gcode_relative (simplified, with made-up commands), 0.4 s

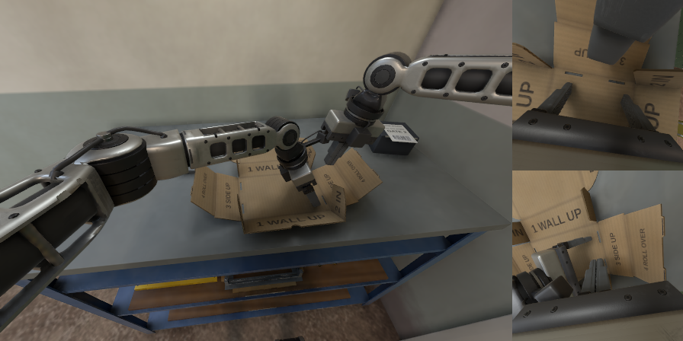R 471 -232 110, 10 18 -98, 0 -98 -18, 0. L 459 -192 18, 0 -47 -88, -100 0 0, 90. Base. Camera 122 -8 407, 74 -7 -67, -10 -100 0

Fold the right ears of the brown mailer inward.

T1 G91 G1 X85.3 Y-1.5 Z-0.5 A0.0 B0.0 C0.0 S5.0
T2 G91 G1 X0.0 Y0.0 Z0.0 A0.0 B0.0 C0.0 S90.0
